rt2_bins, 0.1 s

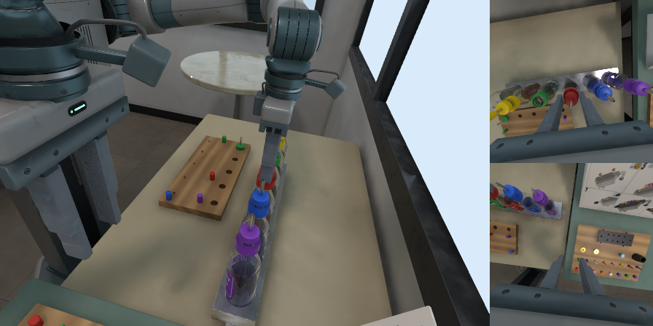R 524 -318 307, 0 0 -100, 15 -99 0, 40. L 639 -5 226, -1 0 -100, 15 -99 0, 41. Base. Camera 735 -447 559, -26 77 -59, 92 38 9

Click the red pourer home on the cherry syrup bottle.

0 128 128 128 128 128 128 176 128 128 131 128 128 128 173 128 128 128
